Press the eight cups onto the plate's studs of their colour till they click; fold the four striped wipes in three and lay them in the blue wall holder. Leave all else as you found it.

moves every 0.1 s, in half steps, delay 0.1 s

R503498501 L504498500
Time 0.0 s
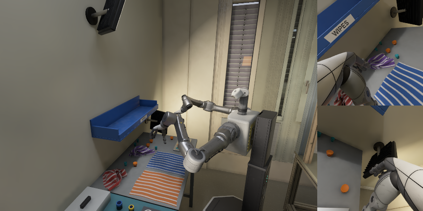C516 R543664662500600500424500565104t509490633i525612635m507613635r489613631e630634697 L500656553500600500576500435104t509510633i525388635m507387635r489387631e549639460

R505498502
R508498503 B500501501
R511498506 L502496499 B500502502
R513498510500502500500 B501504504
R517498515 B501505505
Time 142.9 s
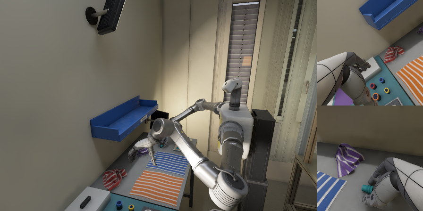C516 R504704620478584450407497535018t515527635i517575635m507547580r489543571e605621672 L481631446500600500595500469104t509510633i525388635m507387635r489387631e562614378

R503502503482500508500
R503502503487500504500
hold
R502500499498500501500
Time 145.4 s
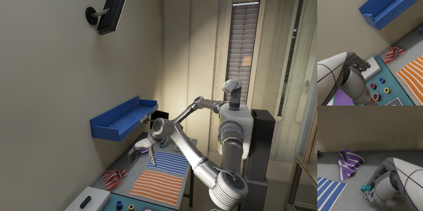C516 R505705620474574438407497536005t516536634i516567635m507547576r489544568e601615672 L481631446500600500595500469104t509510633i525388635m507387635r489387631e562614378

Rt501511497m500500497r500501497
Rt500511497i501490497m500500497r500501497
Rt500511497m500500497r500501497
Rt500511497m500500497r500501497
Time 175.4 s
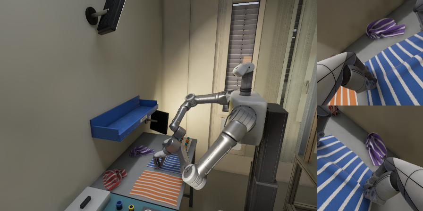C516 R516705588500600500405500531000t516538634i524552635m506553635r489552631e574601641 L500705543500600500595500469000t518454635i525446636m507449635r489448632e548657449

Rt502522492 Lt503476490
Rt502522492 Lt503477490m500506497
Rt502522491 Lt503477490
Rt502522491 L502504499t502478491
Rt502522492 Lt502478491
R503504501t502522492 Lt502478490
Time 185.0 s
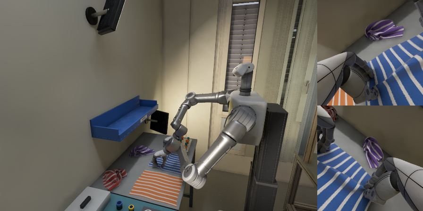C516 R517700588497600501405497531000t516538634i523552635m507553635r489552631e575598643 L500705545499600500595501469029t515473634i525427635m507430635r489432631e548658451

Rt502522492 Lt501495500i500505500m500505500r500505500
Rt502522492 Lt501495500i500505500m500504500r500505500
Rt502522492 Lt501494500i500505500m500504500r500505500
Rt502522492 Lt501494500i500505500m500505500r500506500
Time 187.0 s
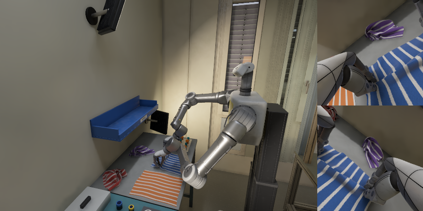C516 R517700588497600501405496531000t516538634i523552635m507553635r489552631e575598643 L500705545500600500595500469000t517461635i524444636m506446636r489449632e548658451

Rt502522492 L502506499t503473490
Rt502522492 Lt503473490
Rt502522492 Lt503473490
Rt502522492 Lt503473490
Rt502522492 Lt503473490
Rt502522492 Lt503473490
Rt502522492 Lt503473490
Rt502522492 Lt503473490
Rt502522492 Lt503473490
Rt502522492 Lt503473490
Rt502522492 Lt503473490
Rt502522492 Lt503473490
Rt502522492 Lt503473490
Rt502522492 Lt503473490
Rt502522492 Lt503473490
Rt502522492 Lt503473490
Rt502522492 Lt503473490
Rt502522492 Lt503473490
Rt502522492 Lt503473490
Rt502522492 Lt503473490
Rt502522492 Lt503473490
Rt502522492 Lt503473490
Rt502522492 Lt503473490
Rt502522492 Lt503473490
Rt502522492 Lt503473490
Rt502522492 Lt503473490
Rt502522492 Lt503473490
Rt502522492 Lt503473490
Rt502522492 Lt503473490
Rt502522492 Lt503473490
Rt502522492 Lt503473490
Rt502522492 Lt503473490
Rt502522492 Lt503473490
R500498500t502522492 L501502497t503473490
R496492499t502522492 L503494497501500502500t503473490
R494486500501500502500t502522492 L503484497501500504500t503473490
R494476500502500506500t502522492 L505470496502500506500t503473490
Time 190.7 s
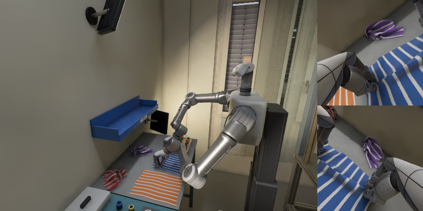C516 R516700588497600501405496531000t516538634i523552635m507553635r489552631e575598643 L500705545499600500595501469000t517460636i524444636m506446636r489449632e548658451

R497470499503500508500t502522492 L505460496503498508500t503473490
R499466498503500509500t502522492 L506456494503498509500t503473490
R503466495503500509500t502522492 L506458494503500509500t503473490
R503466497503500508500t502522492 L506458494501500510500t503473490e492492490
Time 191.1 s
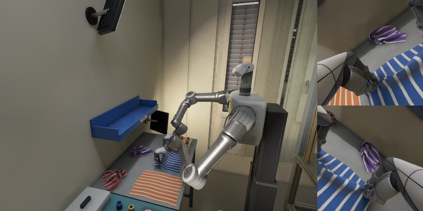C516 R515694588492600502405492531000t516538634i523553635m507553635r489552631e575596643 L500698544494600502595506470000t517460636i524444636m506446636r489449632e548658449

R503468495503500508500t502522492 L506460494501500510500t503473490e491490492
R503472497503500508500t502522492 L504462494503500509500t503473490m500509496
R505476496503500508500t502522492 L505468496503500509500t503473490i497515494
R503480497504500505500t502522492 L505474496503500508500t503473489
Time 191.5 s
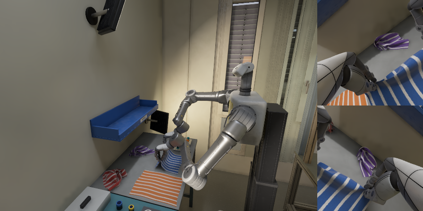C516 R515688587486599504406486530000t516538634i523553635m507553635r489552631e576593645 L501689543487599504594513470000t517460636i524444636m506446637r489449632e547656447

R503486497t502522492 L505482496t503473489i498516494
R502492499501500502500t502522492 L501490497501500502500t503473489m499510495
Rt502522492 Lt503473489
Rt502522492 Lt503473489
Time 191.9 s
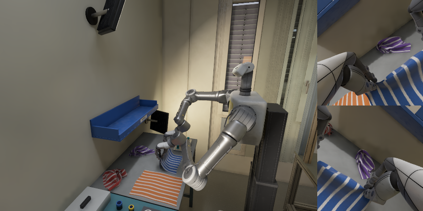C516 R515685587484598505406483530000t516538634i523553635m507553635r489552631e576592645 L501685543484599505594517470000t517459636i527446636m507446637r489449632e548656446

Rt502522492 Lt503473489
Rt502522492 Lt503473489
Rt502522492 Lt503473489
Rt502522492 Lt503473489
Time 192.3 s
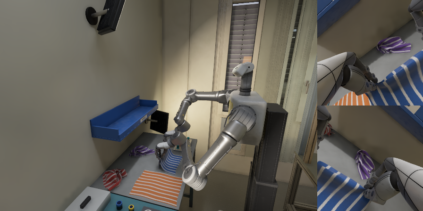C516 R515685587483598505406483530000t516538634i523553635m507553635r489552631e576592645 L501686543484599505594517470000t517459636i527447636m507446637r489449632e548656446

Rt502522492 Lt503473489
Rt502522492 Lt503473489
Rt502522492 Lt503473489
Rt502522492 Lt503473489
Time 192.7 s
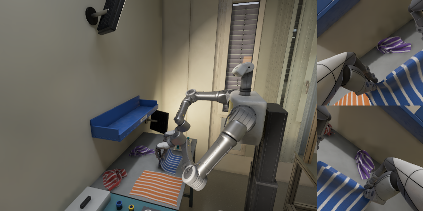C516 R515685587483598505406483530000t516538634i523553635m507553635r489552631e576592645 L501686543484599505594517470000t517459636i527447636m507446637r489449632e548656446

Rt502522492 Lt503473489
Rt502522492 Lt503473489
Rt502522492 Lt503473489
Rt502522492 Lt503473489
Rt502522492 Lt503473489
Rt502522492 Lt503473489
Rt502522492 Lt503473489
Rt502522492 Lt503473489
Rt502522492 Lt503473489
Rt502522492 Lt503473489
Rt502522492 Lt503473489
R504498499t502522492 Lt503473489
R509500495t502522492 L507498496501500502500t503473489
R515500493501500502500t502522492 L515500493501500504500t503473489
R523500488502500506500t502522492 L523500488502500506500t503473489
R531502485503500508500t502522492 L528500484503500508500t503473489
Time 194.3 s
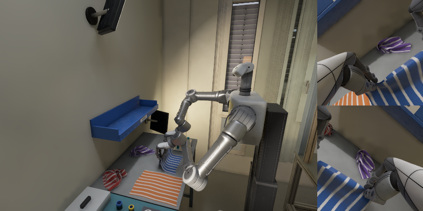C516 R516685587483598505406482530000t516538634i523553635m507553635r489552631e576592645 L502686542482598505594518470000t517459636i527447636m507446637r489449632e548657446

R537504484504500507500t502522492 L530500484503500508500t503473489
R537504484504500505500t502522492e482498483 L530504484503500508500t503473489e516508480
R535506480502500506500t502522492e442452447 L531506485503500509500t503473489e516506480
R532506481503500508500t502522492e411416409 L530508484503500509500t503473489
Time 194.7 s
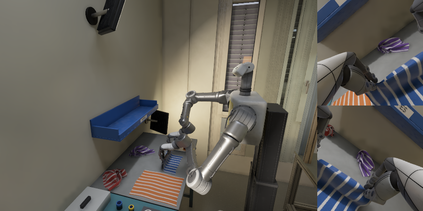C516 R523686584478597507407477530000t516538634i523553635m507553635r489552631e575595644 L508686540477597507592524470000t517459636i527446636m507446637r489449632e553659442

R533506485505500509500t502522492e405418386 L530510482503500509500t503473489
R534506487505500509500t502522492e419444384 L528510482503500509500t503473489
R534510487505502509500t502522492e436470382 L529512486503500509500t503473489e511506490
R532512487505502509500t502522492e449490391 L530514488503500509500t503473489e527508480
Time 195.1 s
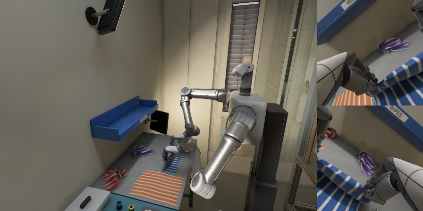C516 R529688581472596508409471529000t516538634i523553635m507553635r489552631e558581624 L513688536470595509590531471000t517459636i527447636m507446637r489449632e558661437

R532516487505502509500t502522492e461510401 L527516487503500509500t503473489
R532518487506500511500t502522492e471526413 L527518487503500509500t503473489
R532518487506500511500t502522492e480536429 L527518487504500511500t503473489
R530520488506500511500t502522492e485540437 L526520489504500511500t503473489
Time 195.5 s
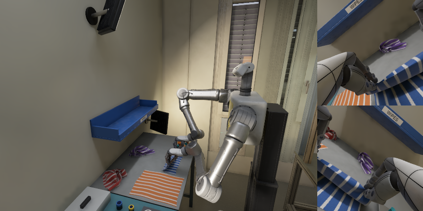C516 R535691578465593511411463529000t516538634i523553635m507553635r489552631e550582603 L519691534464593512588538472000t517459636i527447635m507446637r489449632e563663433

R530522488506502511500t502522492e491548442 L526520489503500509500t503473489
R528522489506502511500t502522492e496550449 L526522489503502509500t503473489
R528524491504500511500t502522492e499552454 L524522490503502509500t503473489
R527524491503500509500t502522492e504552461 L522524491503500509500t503473489
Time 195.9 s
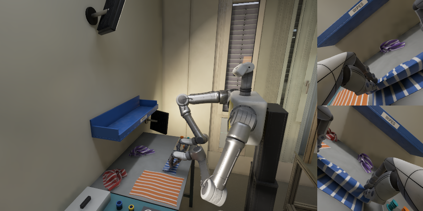C516 R540695576458590514415456527000t516538634i523553635m507553635r489552631e548591591 L523695532457589514585545473000t517459636i527447635m507446637r489449632e569665430

R525524494503500509500t502522492e504548469 L521522493503500509500t503473489
R522522495505500509500t502522492e506544475 L519518494503500508500t503473489
R517518494503500508500t502522492e506534479 L515514495502500506500t503473489
R513510496t502522492e504520486 L511510496501500504500t503473489
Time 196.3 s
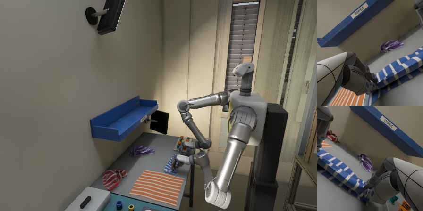C516 R545700574452586516418449526000t516538634i523553635m507553635r489552631e549601584 L527700530451586516582551473000t517459636i527447635m507446637r489449632e573666428

R508504499501500502500t502522492 L508506497t503473489
R504502501t502522492 Lt503473489
R503500501t502522492 Lt503473489
Rt502522492 Lt503473489
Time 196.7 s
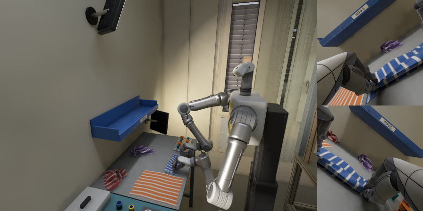C516 R546701573450585516419447526000t516538634i523553635m507553635r489552631e549604582 L529702530450585517581553474000t517459636i527447635m507446637r489449632e574666427

Rt502522492 Lt503473489
Rt502522492 Lt503473489
Rt502522492 Lt503473489
Rt502522492 Lt503473489
Rt502522492 Lt503473489
Rt502522492 Lt503473489
Rt502522492 Lt503473489
Rt502521493i499488495m499497498r500501500 Lt503475490i495511495m498508495r500499500
R503496501t501510496i501499499m500505500r499509501 L503496501t501488495i497501499m499499498r500491501
R503494501501502502500t499496499i502514501m500515500r500520502 L501494502499500503500t499505498i498488500m500486500r500481500
R501494502t498488500i501520501m500518500r500521500 L501492502t498515499i500481500m500485499r500479500
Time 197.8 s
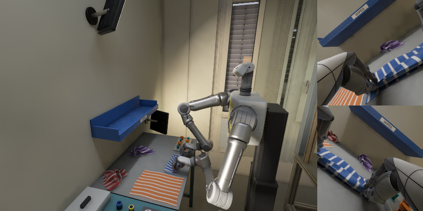C516 R546701573450585516419447526000t517539634i525553635m506555635r489554631e549604582 L528701530450585517581553474000t517458635i527445636m506444636r489446632e574666427

R501496502t497484501i500521499m500516500 Lt497518500i499481499m500483499
Rt498491501i500511499m500508501r500506499 L503496501t498511500i499489499r500493499
Li499497500m500496500
hold
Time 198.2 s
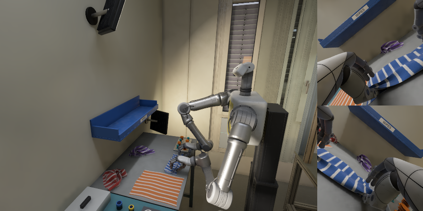C516 R546701574450585517420447526032t515526634i525575635m506575635r489575631e549604582 L528701530449585516580553474032t515473634i525425635m507426635r489426632e574666427

hold
hold
hold
hold
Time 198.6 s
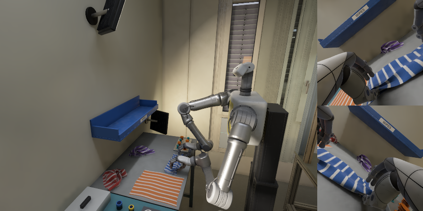C516 R546700574450585517420447526033t515526634i525575635m506575636r489575631e549604582 L528700530449585516580553474032t515474634i525425636m507425635r489425631e574666427

R503498501
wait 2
R506496500 L506494500
R508490499499500498500 L508490499499500498500
R512484498499500496500 L512484498499498496500
R512480498498500494500 L513480496500498494500
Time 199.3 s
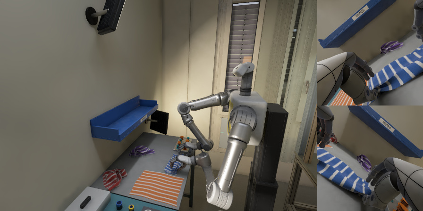C516 R547699573450585517419448526033t515526634i525575635m506575636r489575631e549604582 L529699530450585516581552473032t515474634i525425636m507425635r489425631e574666427

R507476502495498491500 L507476496498500488500
R499472509492500484500 L496472495494500483500
R489472518492500477500 L484470497491500480500
R480474523491500473500e497408560 L477472499492500475500
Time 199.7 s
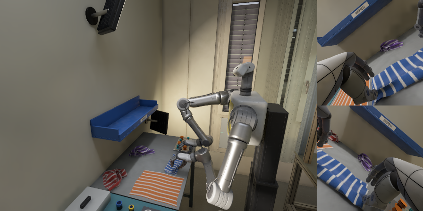C516 R548695574458590513415456528033t515526634i525575635m506575636r489575631e548596584 L530695528459590514586544473032t515474634i525425636m507425635r489425631e574666427

R475474525491500473500e506410582 L472474499491500473500
R475474525491500473500e512410574 L472474499491500473500e453482516
R478476524492498475500 L477476499490500476500e457482516
R482476521493498479500 L480478498493500479500e463482516
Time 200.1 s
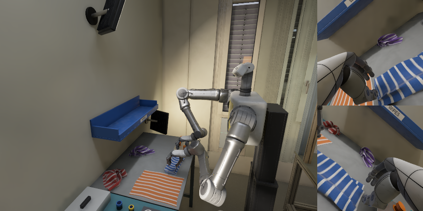C516 R543690579476597508408474530033t515526634i525575635m506575636r489575631e548578597 L524690528476597508592525471032t515474634i525425636m507425635r489425631e566664429

R488482515494500483500e515446533 L487484498495500485500e470488512
R491488509496502489500e513466534 L491488499497500491500
R496492506498500494500 L496492501498500494500
hold
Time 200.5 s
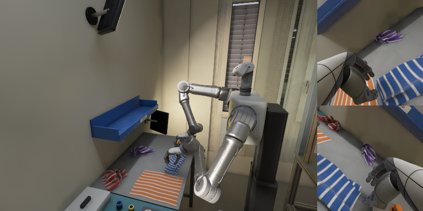C516 R540688581486599505406485531033t515526634i525575635m506575636r489575631e551566604 L522688527487599505594514470032t515474634i525425636m507425635r489425631e560660431

hold
hold
R502500499e508508531
Re526530578
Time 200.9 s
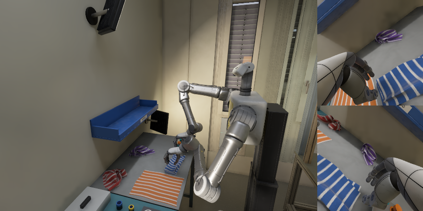C516 R540687582487599505406486530033t515526634i525575635m506575636r489575631e551566605 L522687527487599505594514470032t515474634i525425636m507425635r489425631e560660431

R503500501498500501500e543548610
Re552558613
Re559566609
Re564570599 L502498499
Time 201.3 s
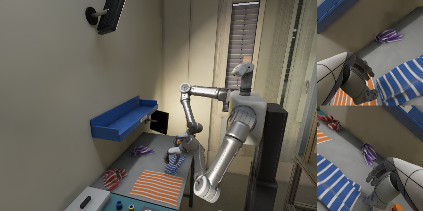C516 R540687582487599504406486531033t515526634i525575635m506575636r489575631e558574623 L522687527487599505594514470032t515474634i525425636m507425635r489425631e560660431

Re571576592
Re573580579
Re576584570
Re578588556
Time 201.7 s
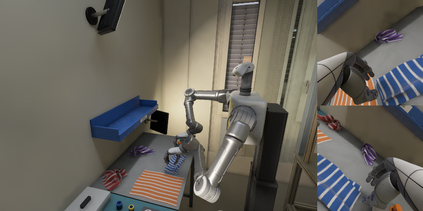C516 R540687581487599504406486530033t515526634i525575635m506575636r489575631e572589641 L522687527487599505594514470032t515474634i525425636m507425635r489425631e560660431

Re578590546
Re570578534
hold
R502500499e517518507
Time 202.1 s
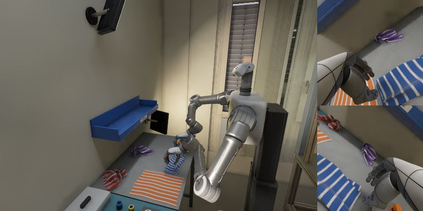C516 R541687582487599504406486531033t515526634i525575635m506575636r489575631e586606651 L522687527487599505594514470032t515474634i525425636m507425635r489425631e560660431

hold
hold
hold
R502504493499500496500t500497500i500503501m500503500r500504500 L501506504499500498500t499504500i500496500m500496500r500496500
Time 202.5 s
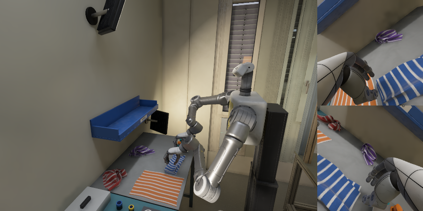C516 R540688582486599504406486530033t515526634i525575635m506575636r489575631e589608652 L522687527487599505594514470032t515474634i525425636m507425635r489425631e560661431

R500512487497500492500t499495500i500505501m500505500r500506500 L501514508496500495500t499505500i500495500m500494500r500494500
R496522482497500491500i500504500 L500524513494500489500
R495528478498500488500r500502500 L499528515496500487500i500498500
R497530478497500486500 L499530515496500487500
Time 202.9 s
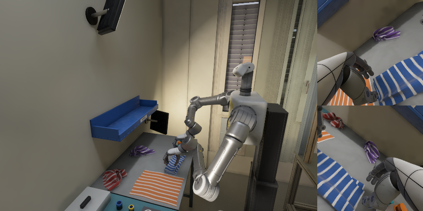C516 R540691579492600502405492531042t514522634i525580636m506580636r489581632e587609650 L522691529492600502595508469042t514478634i525421636m507420635r489419631e559661434

R498528482496500489500 L499528511497500491500
R500526487497500492500 L502526506498500494500
R501524491499500496500 L503524503499500496500
R503524495 L503524501
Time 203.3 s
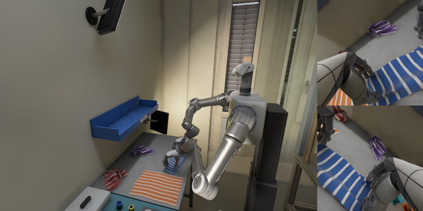C516 R540697576500600501405499531042t514521634i525580635m506580636r489581632e584613646 L521697532499600500595501469043t514479634i525420636m507419635r489419631e559662437

R502522499 L502522499e501498497
R502520499 L502520499
R502518499 L502516499
R502514499 L502514499
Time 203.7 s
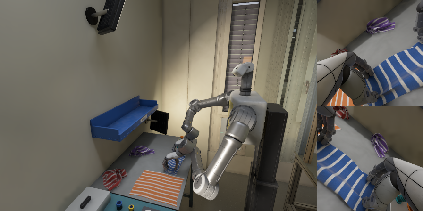C516 R540702576500600501405500531042t514521634i525580635m506580636r489581632e585615645 L521702532500600499595500469043t514479634i525420636m507419635r489419631e560662437

R502508499 L502508499
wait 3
Li500499500
hold
L501500497
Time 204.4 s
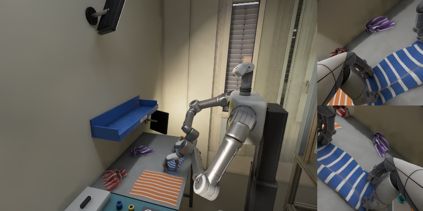C516 R540704576500600500405500531042t514521634i525580635m506580636r489581632e585617645 L522704532499600500595501469043t514479634i525420636m507419635r489419631e561663437

hold
hold
hold
R502500499 L502500499
L502502499
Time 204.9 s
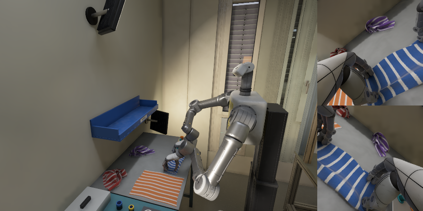C516 R540704576500600500405500531042t514521634i525580635m506580636r489581632e585617645 L522704531499600500595500469043t514479634i525419636m507419635r489419631e561663437

R501502497 L502502499
L502502499i500501500
R502502499 L502504499
L502504499
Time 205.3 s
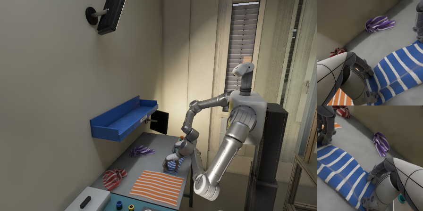C516 R540704575500600500405500531042t514521634i525580635m506580636r489581632e585617644 L521705531499600500595500469043t514479634i525420636m507420635r489419631e561663437

L502504499
R502502499m500501500
Lt500500501
hold
hold
